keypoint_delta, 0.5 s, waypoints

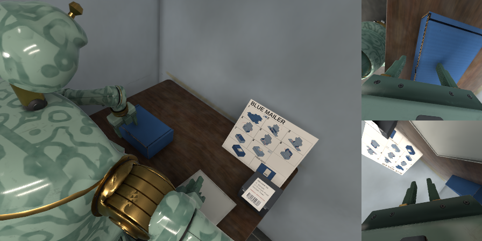R 108 682 384, 42 26 87, -67 74 10, 26. L -180 726 654, 12 98 13, 67 -17 73, 78. Base. Camera 1532, 6 71 71, 100 -8 0

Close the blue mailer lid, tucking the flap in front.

R595516436540492467581513443 L502466521497504486503497491 B500500500
